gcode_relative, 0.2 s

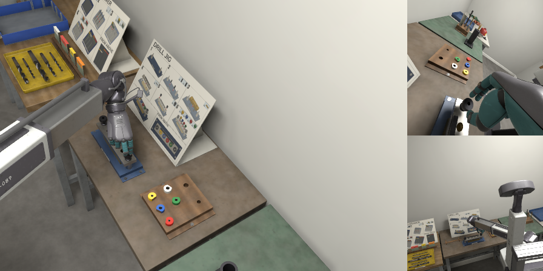R 574 316 116, 0 0 -100, -15 -99 0, 27, tips 12 26 122, 24 67 123, 7 69 123, -8 28 64, -17 31 56. Base. Camera 361 -523 1093, 36 59 -72, 89 -44 9

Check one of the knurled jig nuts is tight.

G91 G1 X-4.2 Y27.2 Z10.4 A0.0 B0.0 C11.2 S39.5
M100 (thumb) 1.6 -2.6 -0.1
M100 (index) -0.5 5.2 -0.1
M100 (middle) 0.0 4.3 0.0
M100 (ring) -0.4 1.0 5.9
M100 (little) -1.0 -0.1 4.8
